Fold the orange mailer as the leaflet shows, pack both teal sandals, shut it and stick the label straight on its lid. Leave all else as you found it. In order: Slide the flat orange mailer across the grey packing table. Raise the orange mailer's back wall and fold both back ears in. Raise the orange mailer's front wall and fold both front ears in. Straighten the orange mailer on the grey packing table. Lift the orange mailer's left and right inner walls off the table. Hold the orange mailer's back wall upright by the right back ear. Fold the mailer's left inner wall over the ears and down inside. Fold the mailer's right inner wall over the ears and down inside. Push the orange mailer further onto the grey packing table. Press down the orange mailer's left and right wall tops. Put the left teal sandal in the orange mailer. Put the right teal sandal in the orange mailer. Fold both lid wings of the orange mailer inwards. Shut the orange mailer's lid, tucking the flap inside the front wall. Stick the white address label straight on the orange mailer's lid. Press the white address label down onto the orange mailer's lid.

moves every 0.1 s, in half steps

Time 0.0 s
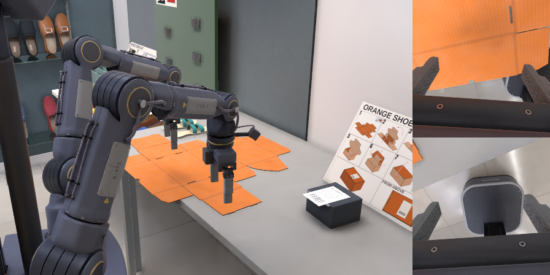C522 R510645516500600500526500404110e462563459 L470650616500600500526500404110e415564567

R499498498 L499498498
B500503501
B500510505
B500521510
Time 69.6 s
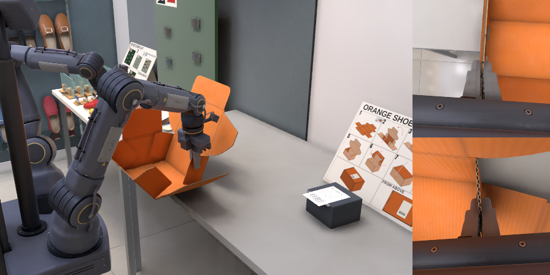C522 R491665595508599514565505425002e448579527 L430633632536587534552512415002e334577632

R467508494510534460500
R468512495513536463500
R470512496516534468500
R478508498511520482500
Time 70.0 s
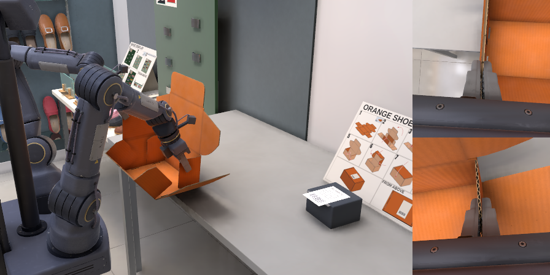C522 R485666594537591519547499412002e436574521 L430633632536587534552512415002e334577632

R491504500503506496500
hold
hold
R495512496498500492500
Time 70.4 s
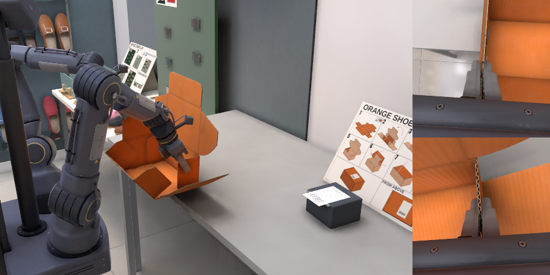C522 R484667594540590519544499410002e435574521 L430633632536587534552511415002e334577632

R493520492497500483500 L500500500498500501528
R494520494
hold
hold
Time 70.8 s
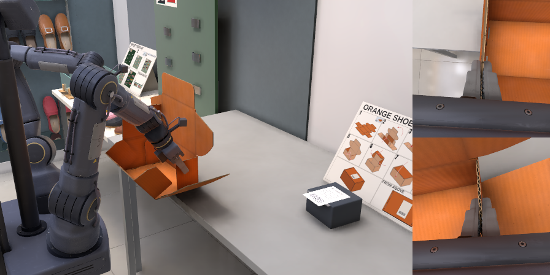C522 R483668594547586521544498410002e434574521 L430633632536587533552511415008e334577632

hold
L500500500500500500500
hold
hold
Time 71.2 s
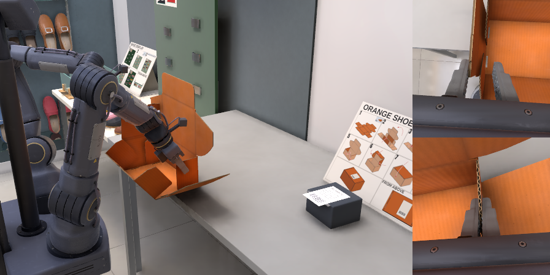C522 R483668594547586521544498410002e434574521 L430633632536587533552511415030e334577632

L503498498500504500520
L518500487503528501500
L530504476504556500526
L522508469507570501500
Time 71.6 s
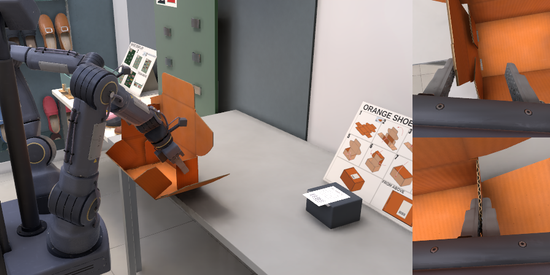C522 R483668594547586521544498410002e434574521 L434634629543587525527513405070e333577632

L505510465508572502526
L492512465509570504500
L485514469509570504525
L479520475510570506500
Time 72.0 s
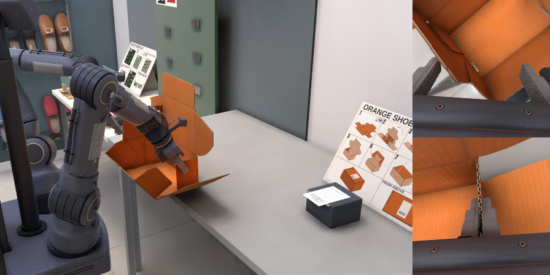C522 R483668594547586521544498410002e434574521 L432637622549587506476520405109e327579631

L473526481512568509500
L467528486513568511500
L467530494514568513500
L472526507514568513500
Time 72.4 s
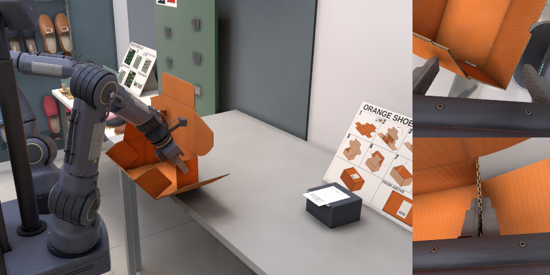C522 R483668594547586521544498410002e434574521 L426642620543590494437525426110e324581631

L476524518516562512500
L480528514527534503500
L481536504537502493500
L482536496542486485500
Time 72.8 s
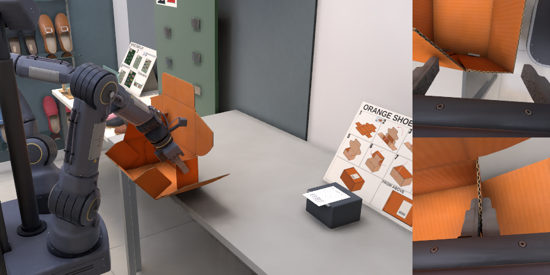C522 R483668594547586521544498410002e434574521 L421649622541591505422538450110e322581631

L484532495541484484500
L487530498539486480500e495504503
L494528501537490477488
L503524505533496470500
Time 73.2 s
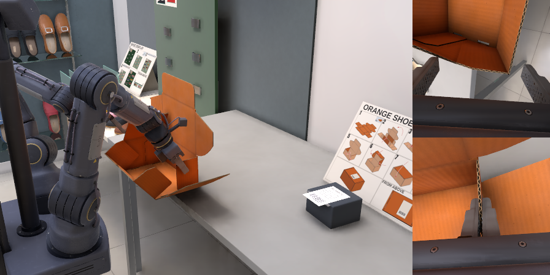C522 R483668594547586521544498410002e434574521 L418655622553578534435563458110e320582631

L514516508525500467479
L520504512511504482500
L527492512500508500473
L530488517496508509500
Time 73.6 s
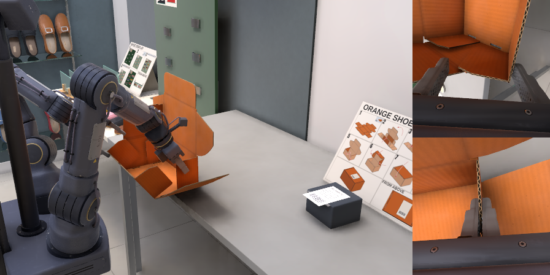C522 R483668594547586521544498410002e434574521 L423655625562569537441573465082e321582630

L533484518493508508494
L530486517495510507500
L530488517497512504500
L531490519500512500500
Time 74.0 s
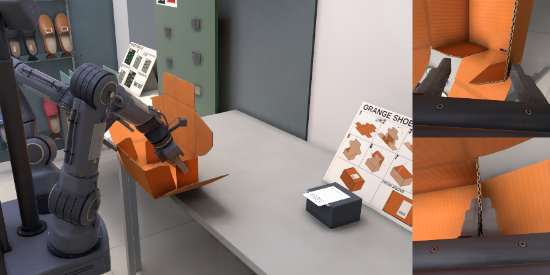C522 R483668594547586521544498410002e434574521 L429653628562573530435569467078e323580630

L530492520503514496500
L519496513503510496500
hold
L501500502
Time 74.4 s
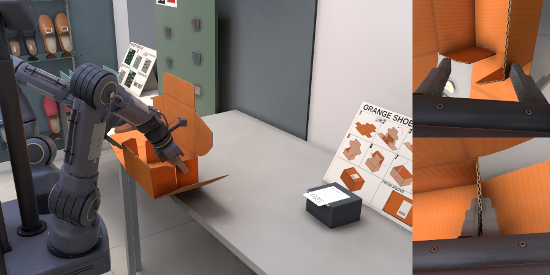C522 R483668594547586521544498410002e434574521 L433652630564571527434570472078e325580630

hold
L497500499
L474500487
L449494471499500498489
L431466468495496498500
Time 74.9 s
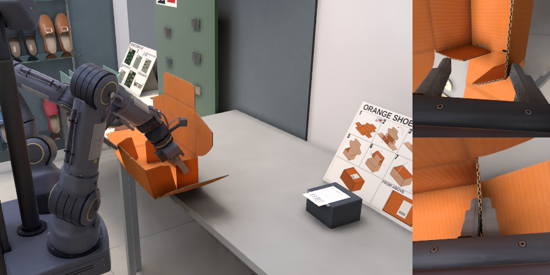C522 R483668594547586521544498410002e434574521 L429652628564571528435570472078e318583629

R501512497 L427442477488492500486
R507504501490500515500 L438448500473484501500
R512494505488500527500 L453468526457476501484
R517490509484500532500 L468482541450472501500
